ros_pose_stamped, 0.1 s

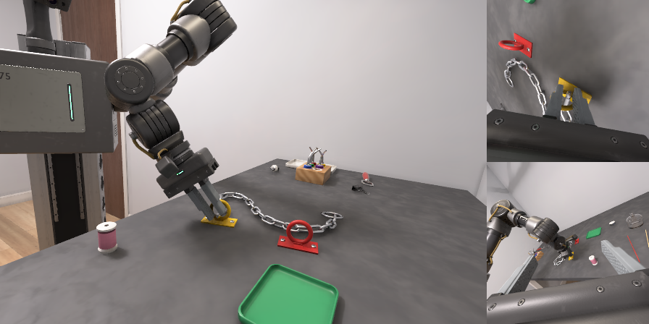R 444 -13 1054, 42 90 -7, 84 -42 -35, 110. L 517 390 832, 21 54 -81, -47 -67 -57, 18. Camera 956 253 1041, -89 40 -22, 39 92 7
right_pose: {position: {x: 0.4436, y: -0.0129, z: 1.0536}, orientation: {x: -0.677, y: -0.278, z: -0.502, w: 0.462}}
right_gripper: {position: 0.1100}
left_pose: {position: {x: 0.5174, y: 0.3903, z: 0.8317}, orientation: {x: -0.915, y: 0.265, z: -0.027, w: 0.304}}
left_gripper: {position: 0.0176}

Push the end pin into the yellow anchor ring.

right_pose: {position: {x: 0.4433, y: -0.0129, z: 1.0538}, orientation: {x: -0.676, y: -0.278, z: -0.502, w: 0.462}}
left_pose: {position: {x: 0.5175, y: 0.3933, z: 0.8265}, orientation: {x: -0.915, y: 0.265, z: -0.027, w: 0.304}}
